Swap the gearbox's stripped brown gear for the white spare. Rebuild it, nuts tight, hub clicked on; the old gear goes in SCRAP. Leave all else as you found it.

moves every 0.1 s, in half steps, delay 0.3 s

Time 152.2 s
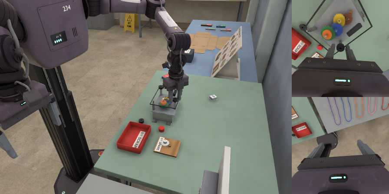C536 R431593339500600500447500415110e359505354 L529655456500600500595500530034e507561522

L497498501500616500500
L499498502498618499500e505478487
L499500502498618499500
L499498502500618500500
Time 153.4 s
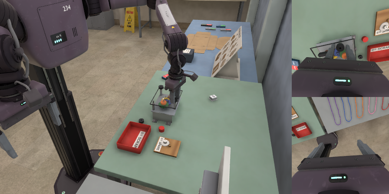C536 R431593339500600500447500415110e359505354 L529655456500600500430501429034e509547517

L499498502500616500500e501502498
L498500504500616500500
L498500504500610500466e501502498
L497498501500568500500
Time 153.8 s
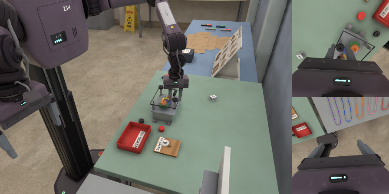C536 R431593339500600500447500415110e359505354 L529655456500600500400500510034e509544515

L499498502500524500500
L499498502
hold
hold
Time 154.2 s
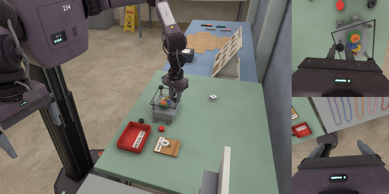C536 R431593339500600500447500415110e359505354 L529655456501600500425501567026e509544516

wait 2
L498498504500450500500
L498498504499402502500
L498498504499384502500
L498498504500382500500
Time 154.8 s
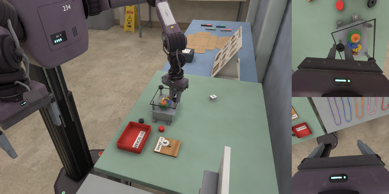C536 R431593339500600500447500415110e359505354 L529655456501600500423501563026e509544516

L496498503500384500500
L496498503500384500500
L496498503500382500500
L496498503500382500500e498518504
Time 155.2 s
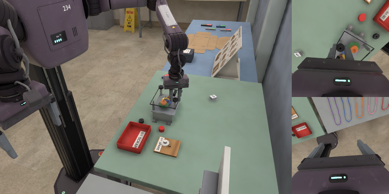C536 R431593339500600500447500415110e359505354 L529655456501600500402501482026e509549518

L496498503500384500500
L496498503500384500500
L496498503500382500500
L496498503500382500500e497512501
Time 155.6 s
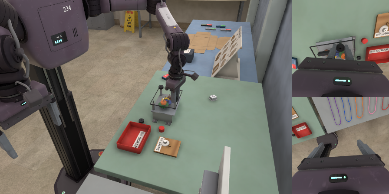C536 R431593339500600500447500415110e359506354 L529655456500600500443500418026e509554520

L496498503500384500500
L496498503500384500500
L496498503498382499500
L496498503500382500500
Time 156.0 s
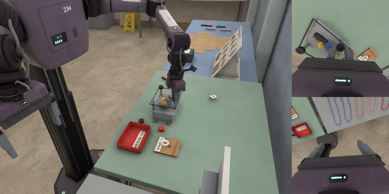C536 R431593339500600500447500415110e359506354 L529655456500600500538500407026e508558522

L496498503500384500500
L497498501500384500500e500502496
L497498501500382500500e502494492
L497498501500382500500
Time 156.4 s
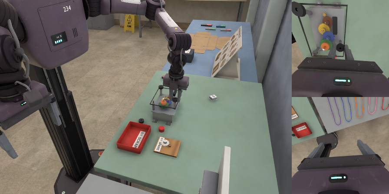C536 R431593339500600500447500415110e359505354 L529655456500600500596500471026e507562523

L497498501500384500500e502500492
L497498501500382500500
L497496501500382500500e500506496
L498496504500390500500
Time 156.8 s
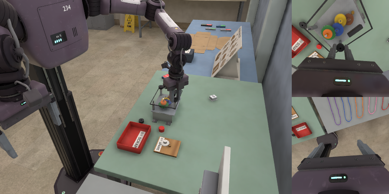C536 R431593339500600500447500415110e359505354 L529655456500600500583500556026e507563523

L499496502500432500500
L499498502
hold
hold
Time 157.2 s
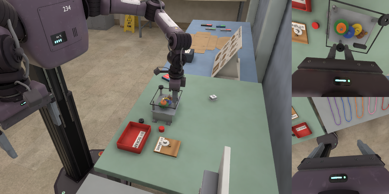C536 R431593339500600500447500415110e359505354 L529654456500600500522500597026e507564523

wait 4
L498482499
L501468498500502500500e504480496
L515470488500522500500e508474479
L530482472500546500500
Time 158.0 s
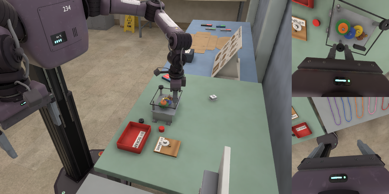C536 R431593339500600500447500415110e359505354 L529654456500600500513500599026e507564523

L543502459500574500500
L550524454501594498500
L547540456501602498500
L542550461498606499500e496504419
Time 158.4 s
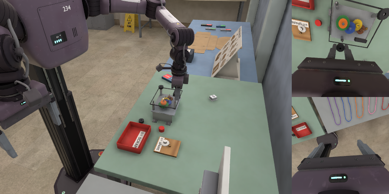C536 R431593339500600500447500415110e359505354 L532649453500600500530500595026e508560519

L536558469498606499500e490510417
L529562474498604499500e483520418
L520568483498600499500e478528424
L512568490499588497500
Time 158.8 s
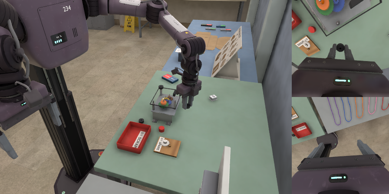C536 R431593338500600500447500415110e359505354 L543657443499600500587500549026e509561503

L504554496499558497500
L500538500500528500500
L500526504
L497518505498502499512
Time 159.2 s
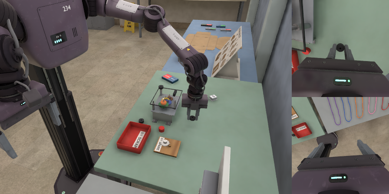C536 R431593339500600500447500415110e359505354 L548672438500600500598500478026e505566487

hold
L497500505
hold
hold
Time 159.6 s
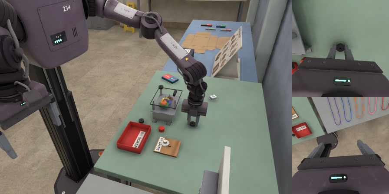C536 R431593339500600500447500415110e359505354 L549679438500600500594500466026e502570483

hold
hold
hold
hold
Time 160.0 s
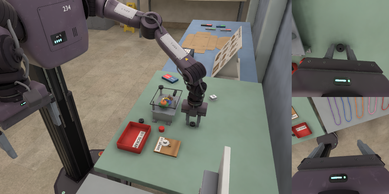C536 R431593339500600500447500415110e359505354 L549679438500600500594500466038e502571483

L496498504
L495498506
hold
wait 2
L498478504
